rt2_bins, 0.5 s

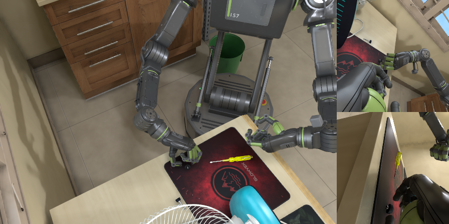R 651 -75 15, 59 36 -72, -38 91 14, 18, tips 17 22 106, 17 66 108, 6 44 74, -10 40 65, -21 39 59. L 527 97 172, -58 -78 -24, -80 49 33, 16, tips 17 -25 106, 17 -68 108, 6 -43 74, -10 -41 66, -21 -39 59. Camera 1059 27 996, -51 -20 -84, -30 95 -4

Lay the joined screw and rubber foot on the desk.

0 99 91 177 128 128 128 220 128 132 128 128 128 128 128 128 128 128 128 128 128 128 128 128 128 128 128 128 128 212 128 128 128 128 128 128 128 128 128 128 128 128 128 128 128
